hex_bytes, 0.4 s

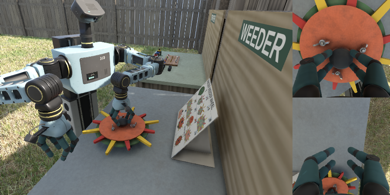R -263 421 418, 1 100 -2, -97 1 26, 30, tips 19 -23 131, 19 23 131, -19 23 131, -19 -23 131. L -106 515 730, 1 100 0, -90 1 -44, 39, tips 20 27 130, 19 -28 131, -19 -29 130, -19 28 130. Base. Camera 619, 1 46 89, 100 -3 0

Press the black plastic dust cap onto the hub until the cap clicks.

800800800800800800BC98008008008008008008008008008008008007FD7FD7AA800800800C338039218888006689008006678FF8009A5900800800800
